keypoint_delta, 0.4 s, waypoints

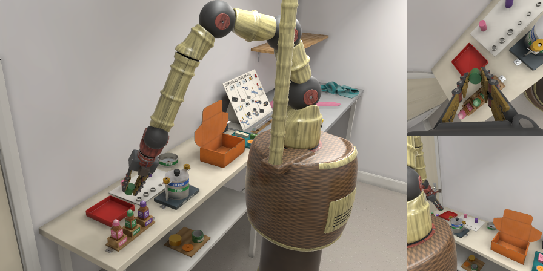R -257 765 1268, -40 87 30, 90 31 30, 29. Base. Camera 913, 1 40 92, 100 -1 0

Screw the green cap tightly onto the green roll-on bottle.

R487480479560532478501505476 B500500500
